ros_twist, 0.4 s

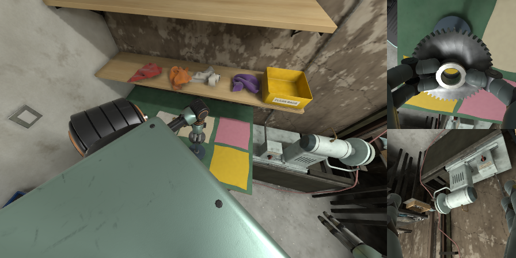R 419 -327 1161, 57 1 -82, 0 100 1, 126, tips 0 -75 146, 12 74 147, -12 74 147. L 359 318 1030, -2 1 -100, 71 70 -1, 28, tips 0 24 130, 12 -21 131, -12 -21 131. Base. Head 49 57. Camera 99 52 1689, 36 40 -84, 75 -66 0

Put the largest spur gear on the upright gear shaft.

right_twist: {linear: {x: 0.000, y: 0.000, z: 0.000}, angular: {x: 0.00, y: 0.00, z: 0.00}}
right_gripper: {position: 0.126}
right_thumb: {thumb_x: 0.000, thumb_y: 0.000, thumb_z: 0.000}
right_index: {index_x: 0.000, index_y: 0.000, index_z: 0.000}
right_middle: {middle_x: 0.000, middle_y: 0.000, middle_z: 0.000}
left_twist: {linear: {x: 0.001, y: -0.001, z: -0.021}, angular: {x: 0.00, y: -0.03, z: 0.00}}
left_gripper: {position: 0.013}
left_thumb: {thumb_x: 0.000, thumb_y: 0.000, thumb_z: 0.000}
left_index: {index_x: 0.000, index_y: 0.000, index_z: 0.000}
left_middle: {middle_x: 0.000, middle_y: 0.000, middle_z: 0.000}
cmd_vel: {linear: {x: 0.000, y: 0.000}, angular: {z: 0.000}}
head: {pan: 0.00, tilt: 0.00}
